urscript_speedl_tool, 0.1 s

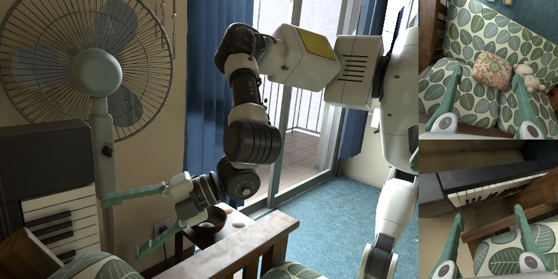R -155 355 501, -89 43 -14, 42 90 7, 124. L 378 156 370, 0 100 0, 83 0 -57, 124. Camera 1089, 1 31 95, 100 -4 0

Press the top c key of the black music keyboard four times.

speedl(in_tool([-0.001, 0.000, 0.000, 0.00, 0.00, 0.00]), a=5) # right
rq_move(0) # right
speedl(in_tool([0.000, 0.001, 0.000, 0.00, 0.00, 0.00]), a=5) # left
rq_move(0) # left
